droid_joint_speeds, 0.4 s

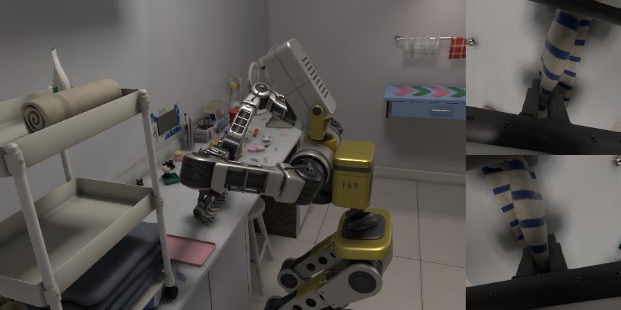R joints 116 10 -114 108 88 -67 9, 420 8 804, 36 -1 -93, 93 -1 36, 16. L joints 113 37 -112 123 80 -72 -4, 419 116 810, 35 0 -94, -94 2 -35, 13. Torso joints 235. Base. Camera -159 1219 1492, 35 -86 -37, -93 -36 -6

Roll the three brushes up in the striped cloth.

[0.01, -0.11, -0.20, 0.13, -0.59, 0.07, 0.47, 0.90, -0.09, -0.03, -0.15, 0.17, -0.73, 0.03, 0.43, 0.90, 0.000, 0.000, 0.000, 0.000]
